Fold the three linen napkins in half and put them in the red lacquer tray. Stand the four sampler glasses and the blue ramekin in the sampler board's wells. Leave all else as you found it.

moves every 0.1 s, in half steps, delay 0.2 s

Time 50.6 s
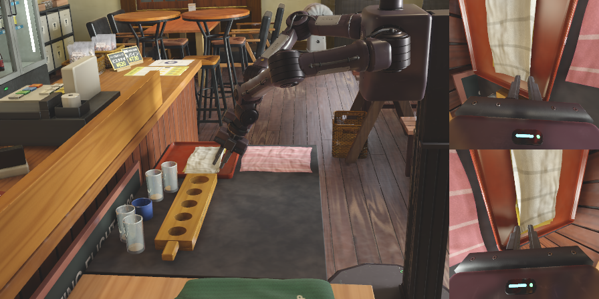C520 R494673741451587507414451512016e573570779 L487673685451587507586550488016e541576618

R570472497496502472500 L570474497496500472500
R578486499496502465500 L576486499494500465500
R580490500496500465500 L580490500494500465500e496490511
R588494500496500465500e505486504 L587494502496502465500
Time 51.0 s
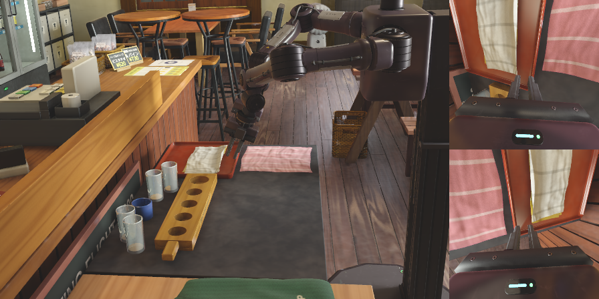C520 R508665740466594505407465514016e577563784 L500666684466594505593535487016e541572615

R597500499494502465500 L596500501494502465500
R603510499495502469500 L603510499495500469500
R605524499497500476500 L603522499497500476500
R592528499498500485500 L590528501498500485500
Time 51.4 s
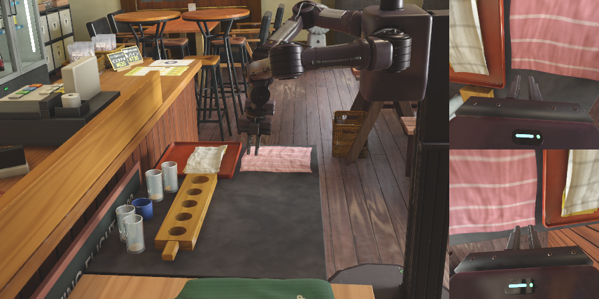C520 R528665740491600501402491515016e579561786 L520665685491600501598509485016e541571616

R568526498e512510514 L565526501
R538518499501500498500 L538518499
R515508498 L515508498
hold
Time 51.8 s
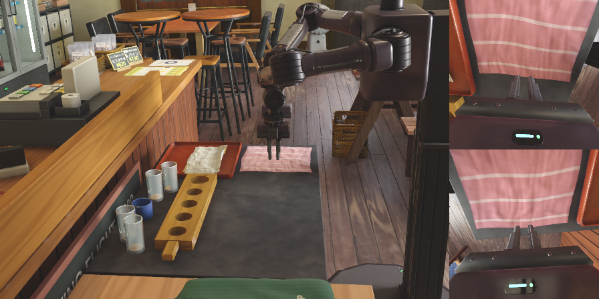C520 R545671740500600500401500515016e583563791 L537671685500600500599500485016e541576616

hold
hold
hold
R502512501500500500522 L501512498500502500522
R502526501 L501528498
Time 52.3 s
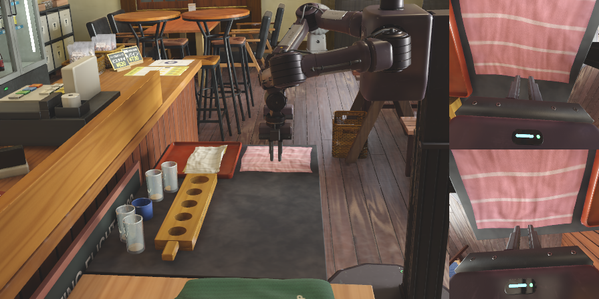C520 R546672740500600500401500515016e583564791 L537671685500600500599500485016e541576616

R502534501500502500500 L500534500
R502532501 L498530499
R504524501 L500524500
R503516499 L503518499e500504508
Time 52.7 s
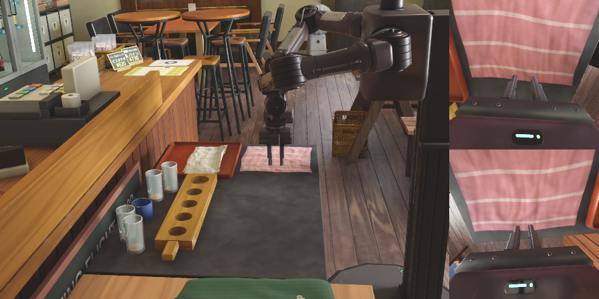C520 R546677740500600500401500516023e583566790 L537676685500600500599500484035e542579617

R503512499 L503514499
R501510498 L501510498
R501506498 L501506498
hold
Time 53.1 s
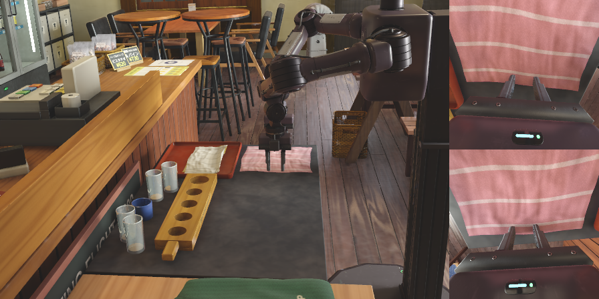C520 R546681741500600500401500516038e582569790 L537681685500600500599500484038e542581618

hold
R501504498500500500490 L501506498500500500490
R501504498500500500490 L501504498500500500490
R501504498500500500490 L501504498500500500490
R501506498
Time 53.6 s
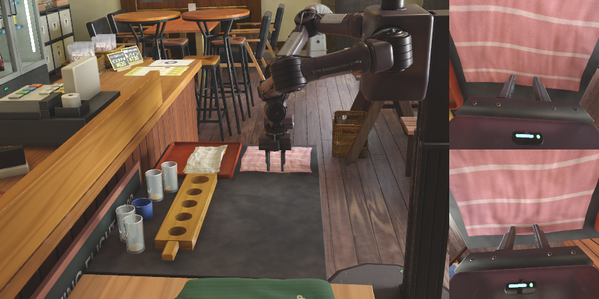C520 R546681741500600500401500516038e582569789 L537681685500600500599500484038e542581618

L501506498
R503506499500500500490 L503506499500500500490
R503506499500500500490 L503506499500500500490
R503506499500500500490 L503506499500500500490
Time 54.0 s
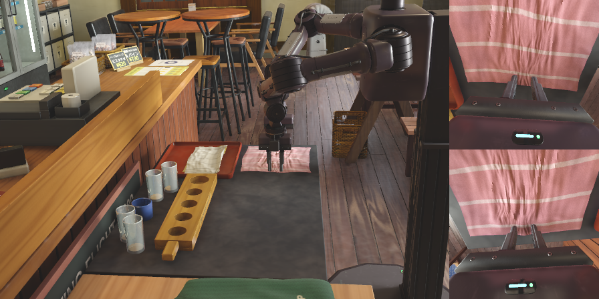C520 R546681740500600500401500516023e581569789 L537681685500600500599500484029e542581618

R502506501500500500490
R502506501500500500493
R502504501500500500494 L501504498500500500490
R502502501500500500495 L501502498500500500490
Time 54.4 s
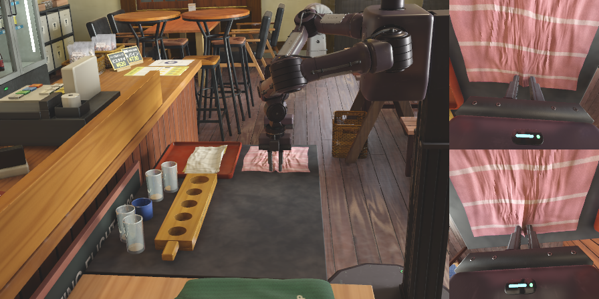C520 R546681740500600500401500516007e581569789 L537681685500600500599500484021e542581619

L501502498500500500490
L503502499500500500494
L503502497500500500494
hold
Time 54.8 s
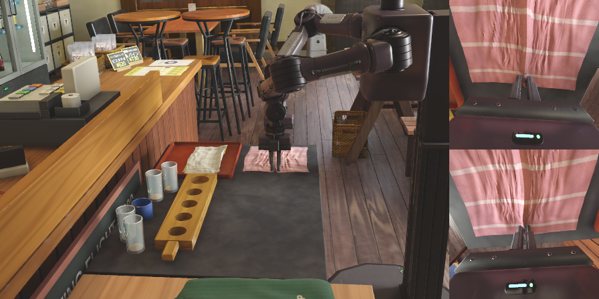C520 R546681740500600500401500516002e582569789 L537681685500600500599500484005e542581619

hold
hold
R502482501 L503482499
R500460500499500502500 L503460499
R496436499501500509500e515464513 L496436499502500507500
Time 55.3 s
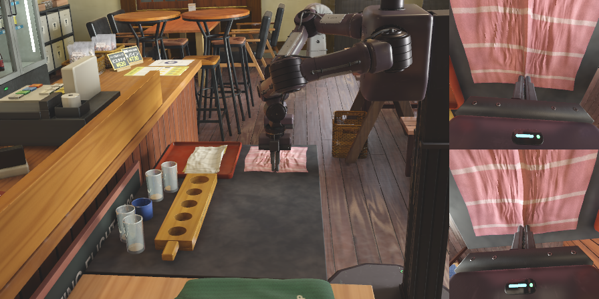C520 R546681741500600500401500516002e582569790 L537681685500600500599500484002e542581618

R494420500503500516500e517456512 L492422500503500516500
R485410502505500523500e528456519 L485410502504500526500e497428491
R479406502506500529500e533460521 L479406502505500531500e500408500
R474406504504500533500e534462519 L474406502505500531500e508410502
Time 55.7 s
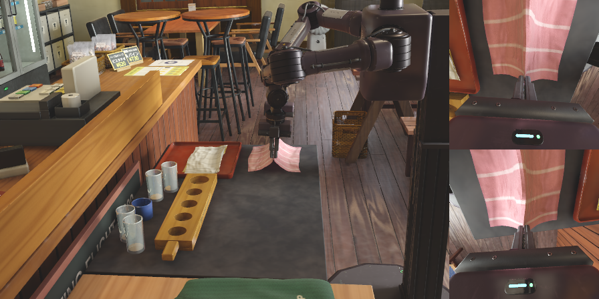C520 R544666741491600501402491516002e586562793 L535666685492600502598508484002e541574615

R471408506505500531500e531466514 L472408504503500530500e508440496
R466424502503500524500e519474506 L468424503503500524500
R460448502503500518500 L460448500503500518500
R443472501503500511500 L441472500502500513500
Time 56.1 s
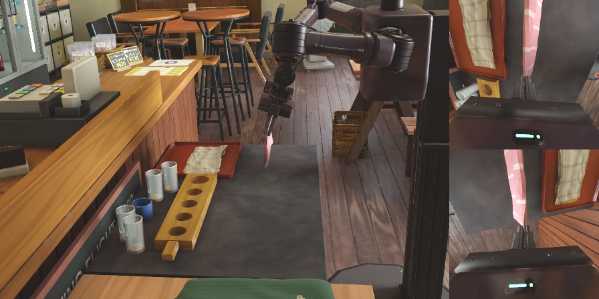C520 R538646742469595505406468515002e594554797 L529646686469595505594532485002e542556614

R427490500502500507500 L427490500500500508500
R411500502502500507500 L414502500501498504500
R403504501500500506500e460502469 L405504502503498505500
R399502500500498506500e457502464 L401504501500500506500
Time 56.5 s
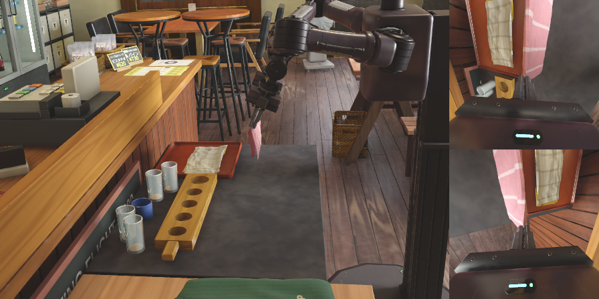C520 R524641743462592506409461515002e592551795 L515641687461592506591539485002e543554613

R401502503502498507500e454508458 L403504501500500506500
R401502503501500509500e455514457 L403504503502500507500
R401504503500500508500e454516452 L401504503502500507500
R399504502500498506500 L401504503502498507500
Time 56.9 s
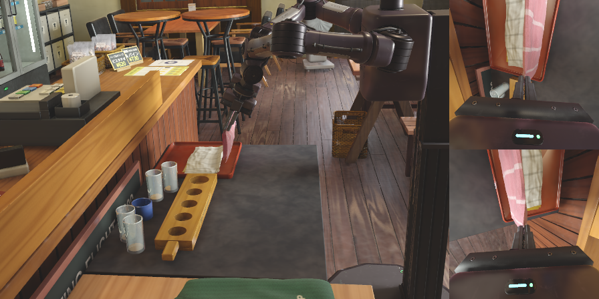C520 R501642744458590507411457514002e583552788 L493642688458590506589543486002e542556615

R401504503502498507500 L403504503502498507500
R401502503502500507500 L403504503500500506500e497516556
R405502502500500506500 L409504503500500506500
R428502503500498506500 L428500503500500506500
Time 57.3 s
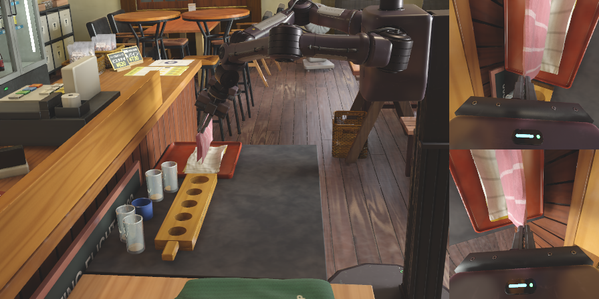C520 R478643745454588507413453513002e573556777 L470643689454588507588547488002e541559622

R453500502 L453500502501500504500
R479498500 L481498500
L498496499501500503500
hold
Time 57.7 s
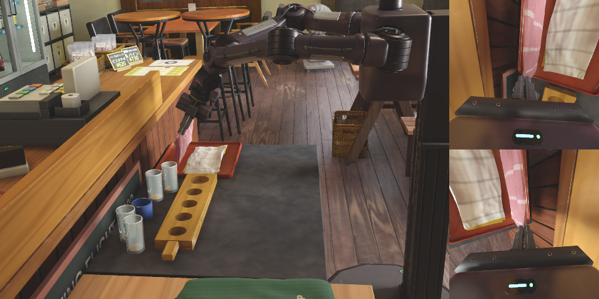C520 R463644745451587506414451512002e566561766 L455644689451587507586549488002e541563633

hold
R502498501 L503500499
hold
L503502499
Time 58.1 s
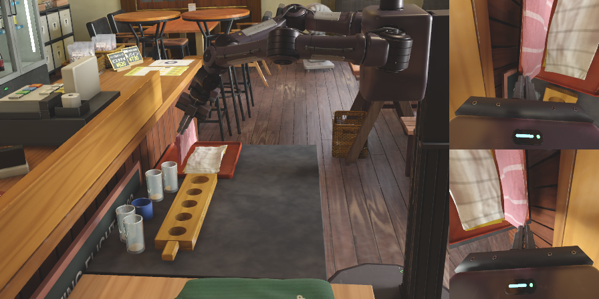C520 R463644745451587507414450512002e566561765 L455644689450587507586550488002e541563633

hold
L505500497
hold
hold
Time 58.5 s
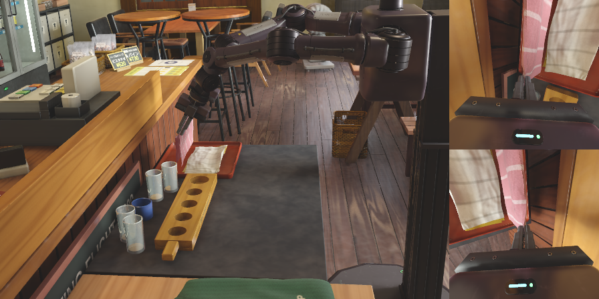C520 R463644745451587507414450512002e566561764 L455644689451587507586550488002e541563633

hold
hold
hold
hold
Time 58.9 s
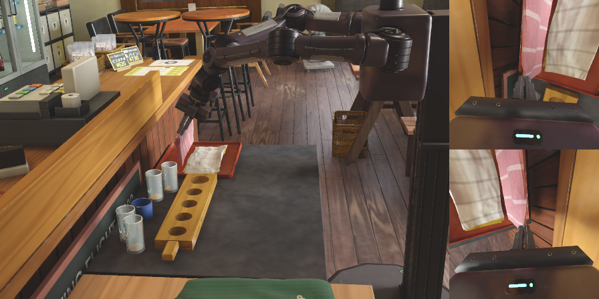C520 R463644745451587507414450512002e566561765 L455644689451587507586550488002e541563633

hold
hold
hold
hold
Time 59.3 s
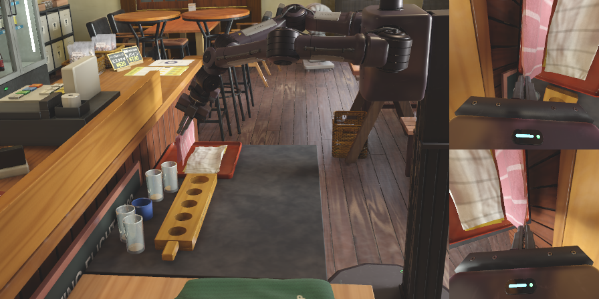C520 R463644745451587507414450512002e566561765 L455644689451587507586550488002e541563633

hold
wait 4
R518514497 L518514497
R533532496 L533530496
R544544495 L544542493
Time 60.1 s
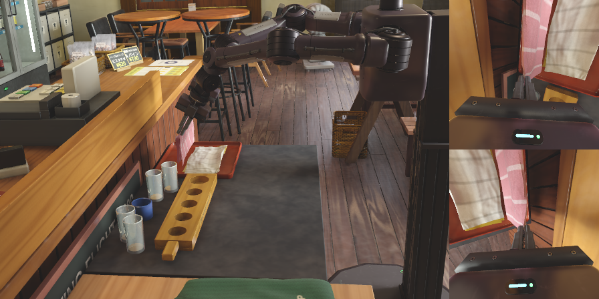C520 R463644745451587507414450512002e566561765 L455644689451587507586550488002e541563633

R548548494e509512519 L549548492
R550550493 L549552492
R549550492 L549552492
R550552493 L550550493
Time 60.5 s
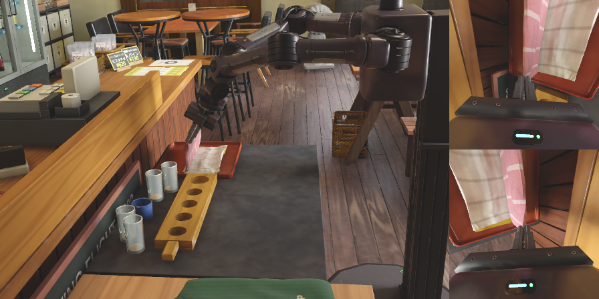C520 R471653744451587507414450512002e568563770 L463653688450587507586550488002e540566627

R550550493 L549550490e501520490
R548546494 L549548492e500516494
R548544494 L546542493
R546538493 L546538493
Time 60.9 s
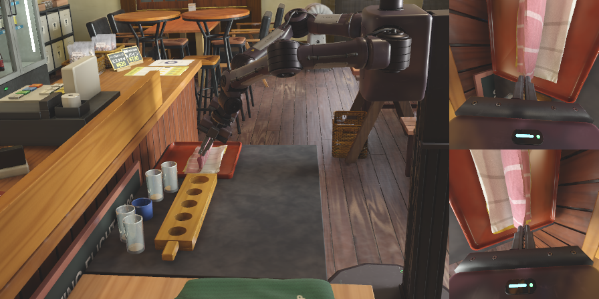C520 R482665743451587507414450512002e571567775 L474665687451587507586550488002e540570623

R542532494 L544532493
R537524495 L538524493
R533520496 L533520494
R520512498 L520512498
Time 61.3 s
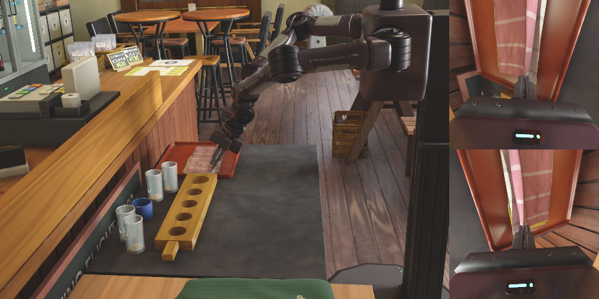C520 R491673741451587507414450512002e573571779 L483674685450587507586550488002e541573620

R507502498
L503498499
L503498499
hold
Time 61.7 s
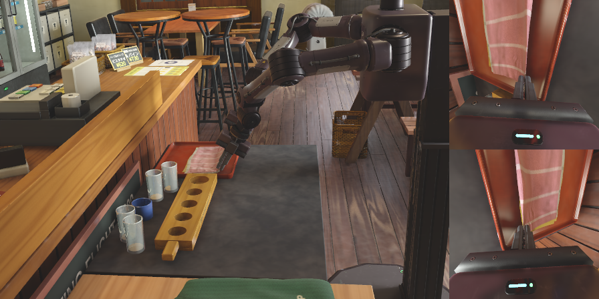C520 R495676741451587507414450512002e574572780 L487677685450587507586550488002e541575619

hold
L503496499
hold
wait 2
R503498499500500500514 L502498501500500500514
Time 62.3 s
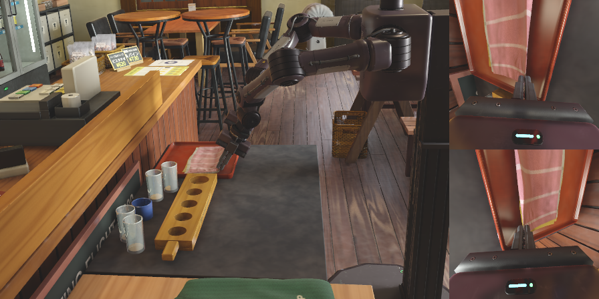C520 R495676741451587507414450512002e574572780 L488676685451587507586550488002e541575619

hold
L503498499
hold
hold
hold
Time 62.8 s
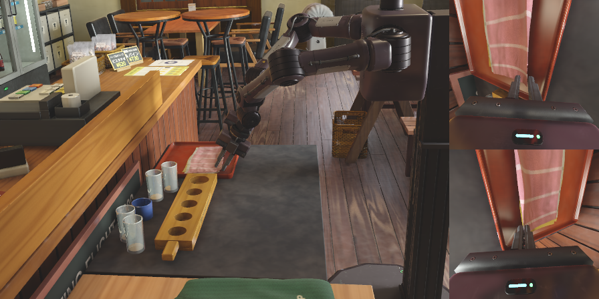C520 R495676741451587506414451512003e574572780 L488676685451587507586550488016e541575619

hold
hold
R506488500 L507488498
R515472498e503482505 L515470498
R526452496e508470513 L522452496e499472489
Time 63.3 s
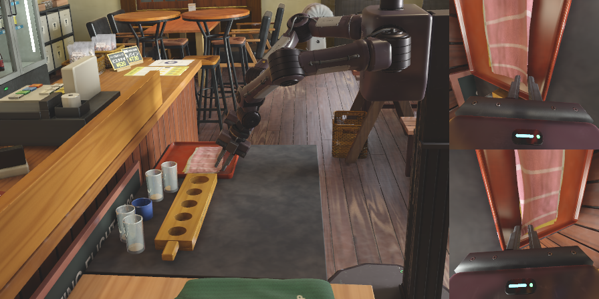C520 R496676741451587506414451512016e574572780 L488676685451587507586550488016e541575619

R537438495e517464520 L526438496
R546428493 L525426495
R555426492 L519420493500498500500
R553430491 L509426484503492499500
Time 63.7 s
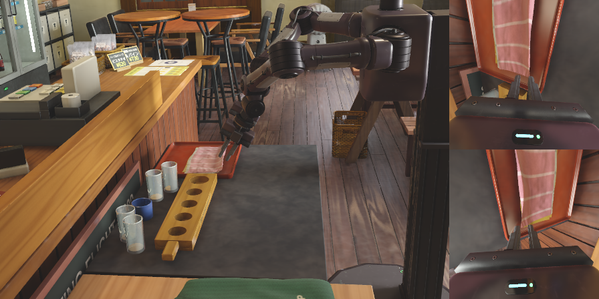C520 R502665740451587506414450512016e577565784 L492665684450587507586550488016e541569616

R545444491 L500444466507484498500
R533464494 L492464451509478499500
R521480494 L485482441511472499500e513494460
R514490496e499490497 L483494434513468498500e516500457
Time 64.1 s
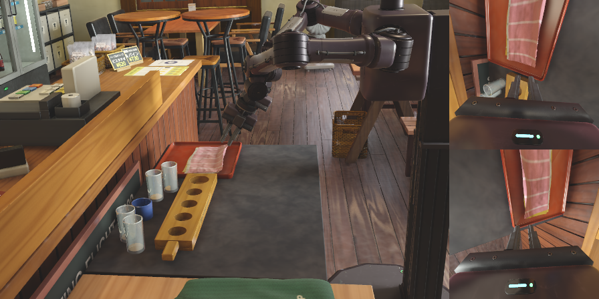C520 R512651738451587506414450512016e583558790 L493651679450587506587550497016e543562609

R511494497 L482498431515466498500e517504453
R509494497 L484500432513466498500
R511496497 L483500434513468498500
R511494499 L482500436513468498500
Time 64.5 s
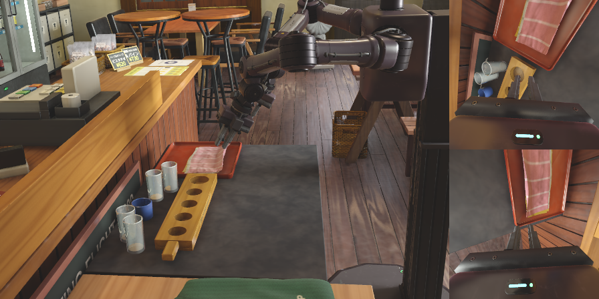C520 R515650737451587506414450512016e584556790 L489649665451587503585548523016e546561598

R511496499 L483500434513466498500
R511496499 L483500434515466498500
R511496499 L483500434515466498500
R511494499 L483498434513468500500e514504475
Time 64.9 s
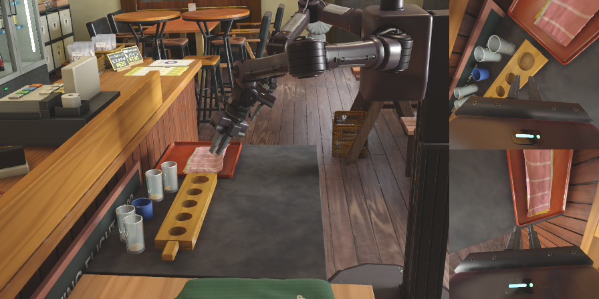C520 R517649737451587506414450512016e585556791 L485650650452588500577542549016e550564589

R511494499 L482498436513468500500e515500478
R511494499 L482498436513466498500
R509496499 L483500434513468498500
R509496499 L483500434513468498500
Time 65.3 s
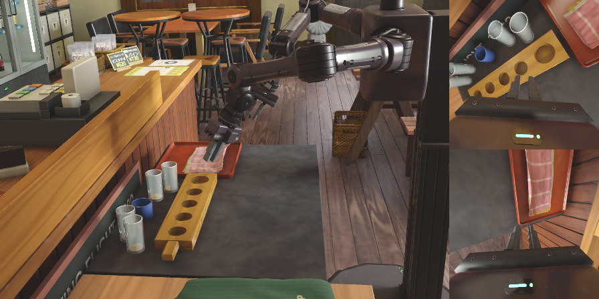C520 R519648737451587507414450512016e586555791 L480650636453588497562535571016e555565582

R511496499 L485500435513466498500
R511496499 L485500435513466498500
R511496499 L482498436515468498500
R511494499 L482498436515468500500
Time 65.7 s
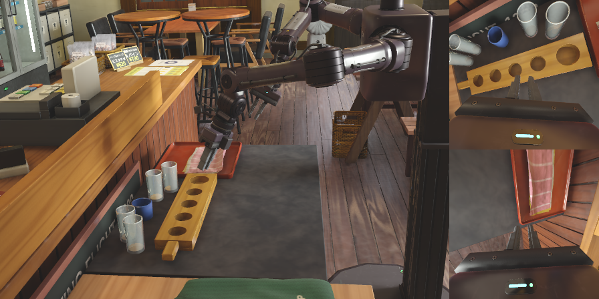C520 R520647736451587507414450512016e586555792 L476650621456590495542526587016e559567577

R511494499 L484500436513468500500e504502495
R511496499 L485500435513466498500
R511496499 L482498438513466498500
R510496501 L484500436513468498500
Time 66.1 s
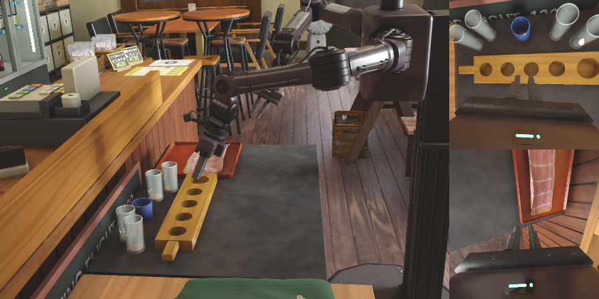C520 R522646736451587507414450512016e587555792 L472651606459591494519515597016e562568573

R510496501 L484498436513468500500
R510496501 L485498441513470500500
R510496501 L488498450511474499500
R508496500 L494498467507482498500
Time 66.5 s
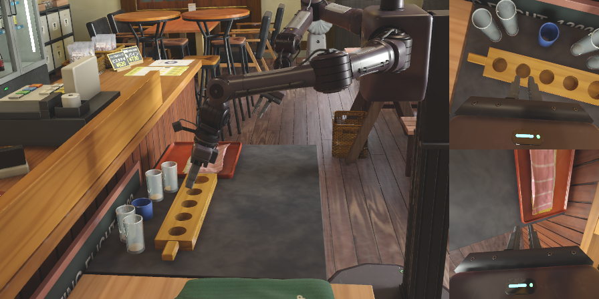C520 R524646736451587507414450512016e587555793 L467651592462592494494504600016e563569572

L498496487
L502496501500498500500
L503498503
hold
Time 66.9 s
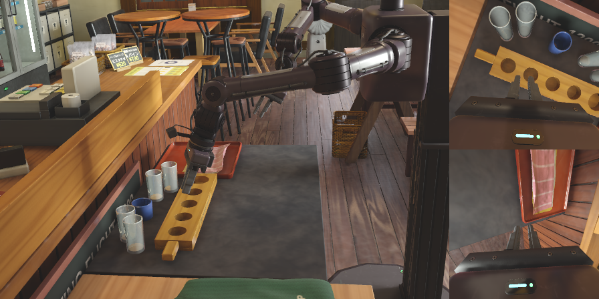C520 R525645735451587507414450512016e588554793 L465651586464593494483500599016e562570573

hold
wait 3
R503500503 L503496505
hold
hold
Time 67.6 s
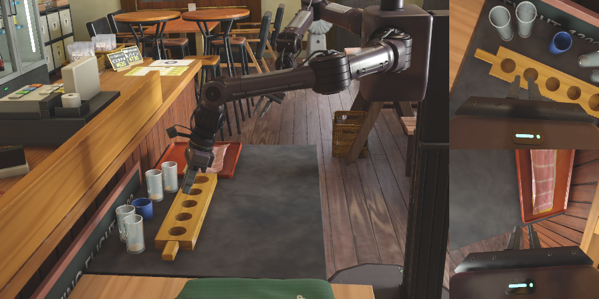C520 R525645736451587507414450512016e588554793 L466651586464593494483500599016e562570573

hold
B500503497
B498511489
B497522477
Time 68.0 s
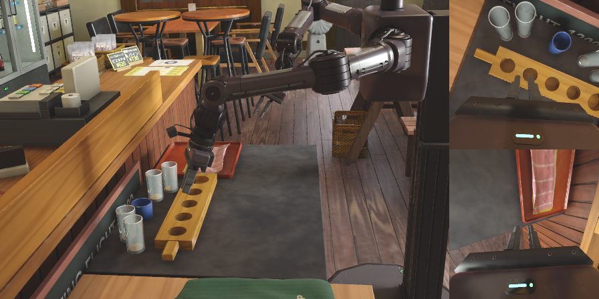C520 R525645736451587507414450512016e588555793 L465651586464593494483500599016e562570573

B496533465
B495542455
B494549448
B494554444
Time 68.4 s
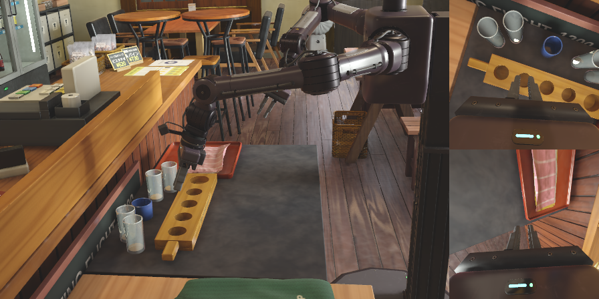C520 R530646735452587510415450519016e595555788 L458650591463593496491500600016e555570570

B494555443
B494553444
B495549448
B495543454
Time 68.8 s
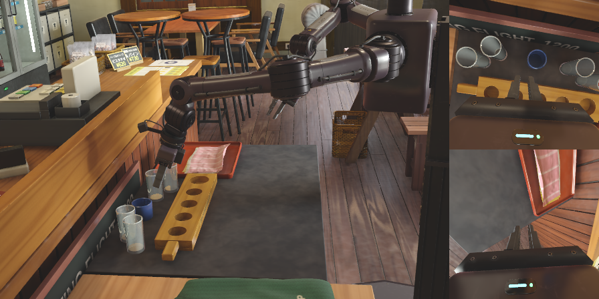C520 R539645729454587519420450533016e612555771 L443651599463593503508500600016e535570563

B496535462
B497525473
B498514485
hold
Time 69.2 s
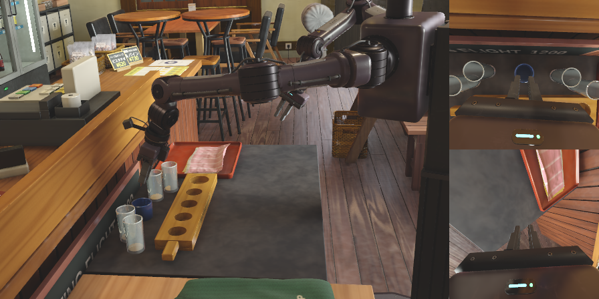C520 R545645724457587525425450544016e624555755 L433651608464593508522500598016e518570560

hold
hold
hold
R499498496502500501500
